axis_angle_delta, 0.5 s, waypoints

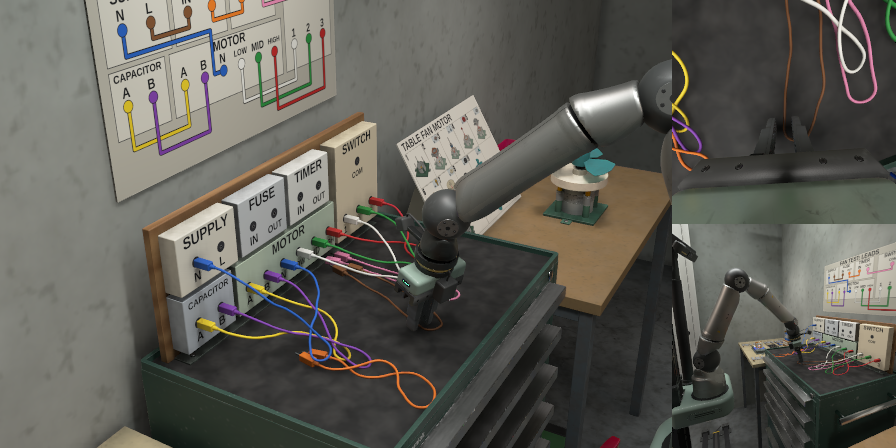R 532 -8 976, 24 -9 -97, -34 -94 0, 22. Camera -7 1069 1732, 49 -76 -43, -85 -53 -3

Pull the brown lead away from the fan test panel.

position: 0.0 0.0 0.0; gripper: 0.0
